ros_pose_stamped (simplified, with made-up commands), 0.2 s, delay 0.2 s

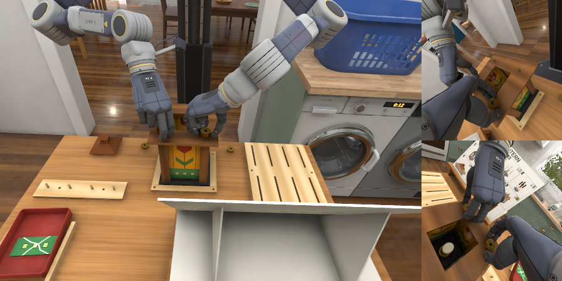R 503 -52 189, 0 0 -100, 89 45 0, 29, tips 15 25 124, 24 68 125, 5 69 125, -10 41 57, -22 40 52. L 503 59 187, 0 1 -100, 39 92 1, 28, tips 17 -26 124, 24 -67 125, 5 -69 125, -9 -42 56, -22 -42 52. Base. Camera 973 46 577, -74 4 -67, 0 100 6
right_pose: {position: {x: 0.5025, y: -0.0520, z: 0.1888}, orientation: {x: 0.525, y: 0.851, z: 0.000, w: 0.002}}
right_gripper: {position: 0.0286}
right_thumb: {thumb_x: 0.0145, thumb_y: 0.0250, thumb_z: 0.1236}
right_index: {index_x: 0.0240, index_y: 0.0684, index_z: 0.1252}
right_middle: {middle_x: 0.0055, middle_y: 0.0688, middle_z: 0.1247}
right_ring: {ring_x: -0.0100, ring_y: 0.0413, ring_z: 0.0565}
right_little: {little_x: -0.0222, little_y: 0.0401, little_z: 0.0518}
left_pose: {position: {x: 0.5032, y: 0.0586, z: 0.1866}, orientation: {x: 0.200, y: 0.980, z: 0.004, w: 0.000}}
left_gripper: {position: 0.0277}
left_thumb: {thumb_x: 0.0171, thumb_y: -0.0257, thumb_z: 0.1242}
left_index: {index_x: 0.0237, index_y: -0.0674, index_z: 0.1251}
left_middle: {middle_x: 0.0052, middle_y: -0.0694, middle_z: 0.1251}
left_ring: {ring_x: -0.0092, ring_y: -0.0419, ring_z: 0.0563}
left_little: {little_x: -0.0220, little_y: -0.0420, little_z: 0.0517}
base: {forward: 0.0000, left: 0.0000, turn_left: 0.000}

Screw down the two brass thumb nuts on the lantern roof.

right_pose: {position: {x: 0.5027, y: -0.0540, z: 0.1876}, orientation: {x: 0.195, y: 0.981, z: 0.000, w: 0.000}}
right_gripper: {position: 0.0310}
right_thumb: {thumb_x: 0.0145, thumb_y: 0.0236, thumb_z: 0.1238}
right_index: {index_x: 0.0240, index_y: 0.0696, index_z: 0.1252}
right_middle: {middle_x: 0.0065, middle_y: 0.0699, middle_z: 0.1257}
right_ring: {ring_x: -0.0099, ring_y: 0.0399, ring_z: 0.0641}
right_little: {little_x: -0.0212, little_y: 0.0391, little_z: 0.0568}
left_pose: {position: {x: 0.5030, y: 0.0575, z: 0.1871}, orientation: {x: -0.152, y: 0.988, z: 0.002, w: 0.001}}
left_gripper: {position: 0.0291}
left_thumb: {thumb_x: 0.0161, thumb_y: -0.0247, thumb_z: 0.1242}
left_index: {index_x: 0.0237, index_y: -0.0691, index_z: 0.1251}
left_middle: {middle_x: 0.0062, middle_y: -0.0692, middle_z: 0.1251}
left_ring: {ring_x: -0.0102, ring_y: -0.0406, ring_z: 0.0605}
left_little: {little_x: -0.0211, little_y: -0.0392, little_z: 0.0550}
base: {forward: 0.0000, left: 0.0001, turn_left: 0.000}
